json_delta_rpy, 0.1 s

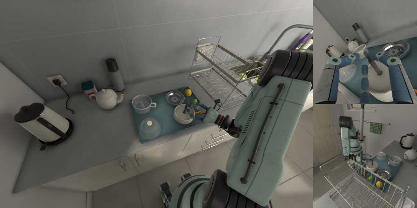R 376 -143 136, 81 59 -4, 25 -40 -88, 30, tips 0 -23 146, 20 11 146, -20 12 146. Base. Camera 45 184 675, 60 -21 -77, -33 -95 0

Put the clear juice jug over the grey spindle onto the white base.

{"arm": {"position": {"x": 5.1, "y": 8.1, "z": 16.2}, "rotation": {"roll": -3.5, "pitch": -0.2, "yaw": 3.9}}}
